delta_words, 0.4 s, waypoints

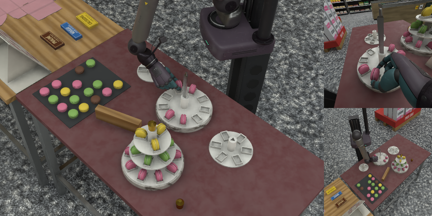R 73 1363 1320, 62 77 17, 26 0 -97, 22, tips 15 21 124, 15 72 125, 6 45 63, -10 42 56, -22 42 51. Base. Camera 1439, 0 75 66, 100 -1 0

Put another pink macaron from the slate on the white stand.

R down 20 away 1 tipaway 0 close 15t501512497i501488497m500500500r500500500l501499500 B501500500
